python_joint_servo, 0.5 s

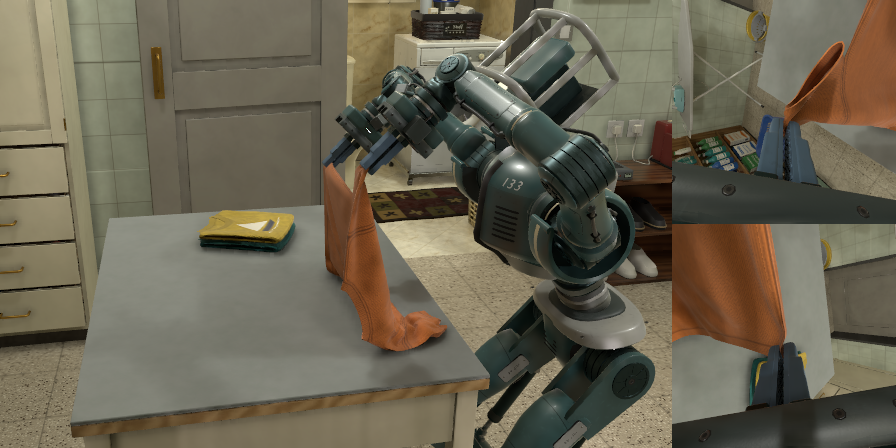R joints 135 52 -98 127 -96 81 -16, 439 -168 256, 72 4 -69, 69 4 72, 3. L joints 142 43 -92 114 -87 92 -17, 431 158 348, 72 4 -69, -69 -4 -72, 4. Torso joints 263. Base. Camera 724 1343 709, -18 -92 -36, -98 19 1
right.servo_j([2.354, 0.905, -1.718, 2.224, -1.668, 1.407, -0.284])
right.gripper.move(0.003)
left.servo_j([2.472, 0.751, -1.608, 1.985, -1.510, 1.607, -0.300])
left.gripper.move(0.004)
torso.move(0.263)
base.move(0.000, 0.000, 0.000)

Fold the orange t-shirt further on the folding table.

right.servo_j([2.263, 0.865, -1.803, 2.164, -1.779, 1.320, -0.286])
right.gripper.move(0.005)
left.servo_j([2.363, 0.751, -1.666, 1.959, -1.614, 1.518, -0.317])
left.gripper.move(0.006)
